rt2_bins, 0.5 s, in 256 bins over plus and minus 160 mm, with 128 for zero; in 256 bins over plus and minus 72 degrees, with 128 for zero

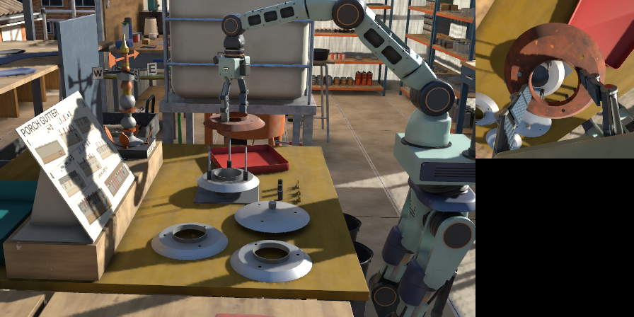R 628 -91 1125, 0 1 -100, -51 -86 0, 92. Base. Camera 556 1664 1548, 3 -95 -31, -100 -4 1

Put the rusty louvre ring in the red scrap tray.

0 112 41 99 128 128 128 109 128 128 128
